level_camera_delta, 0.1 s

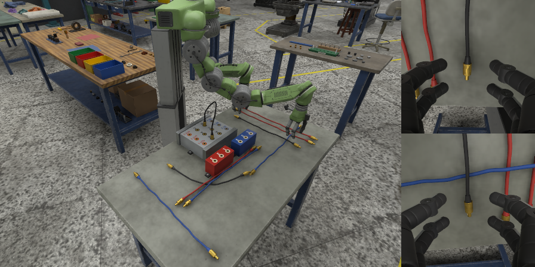R 505 769 1018, 1 100 -1, 76 -1 65, 55, tips 18 -35 147, 18 35 146, -18 35 147, -18 -35 147. L 248 769 1273, -1 100 1, -69 0 -72, 54, tips 18 35 147, 18 -35 146, -18 -36 146, -18 35 146. Base. Camera 852, 0 60 80, 100 1 0

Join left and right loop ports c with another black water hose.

R500509499500499500494t500505500i500495500m500495500r500506500 L501509500500500500494t500495500i500505500m500505500r500495500 B500500500
